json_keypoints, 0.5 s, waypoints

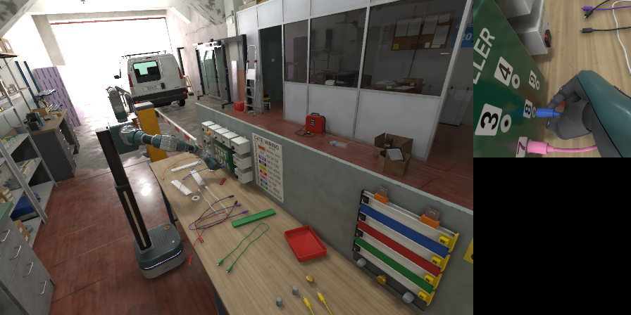R 593 -375 957, 74 8 -67, -17 -94 -30, 1, tips 11 37 124, 15 59 126, 6 45 63, -10 43 56, -22 42 51. Base. Camera -5 -1808 1763, 41 80 -44, 86 -50 -11
{"arm": {"points": [504.6, -385.1, 1037.6, 594.9, -365.3, 960.4, 591.4, -384.6, 954.2], "thumb": [10.9, 36.5, 124.1], "index": [15.5, 59.4, 125.6], "middle": [6.1, 44.9, 63.0], "ring": [-10.1, 43.3, 55.8], "little": [-21.9, 41.7, 51.0]}, "base": [0.0, 0.0, 0.000]}

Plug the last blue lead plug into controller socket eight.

{"arm": {"points": [503.2, -375.5, 1029.7, 598.6, -364.8, 957.0, 595.8, -384.2, 953.3], "thumb": [16.6, 56.0, 117.4], "index": [18.6, 39.4, 118.0], "ring": [-10.2, 43.6, 55.6], "little": [-21.5, 41.7, 51.0]}}
